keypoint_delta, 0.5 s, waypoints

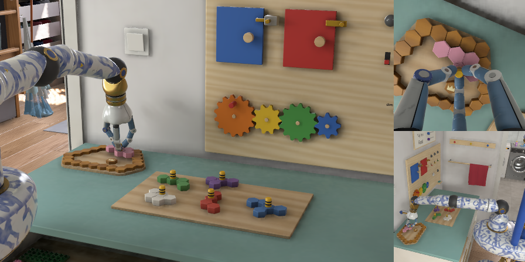R -235 589 1805, 0 97 24, 85 12 -51, 10, tips 0 -13 145, 11 7 145, -11 6 146. Base. Camera 641, 0 29 96, 100 0 0

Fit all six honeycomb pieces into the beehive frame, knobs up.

R500510500508501495491499505t500507496i490494494m510494494 B500500500
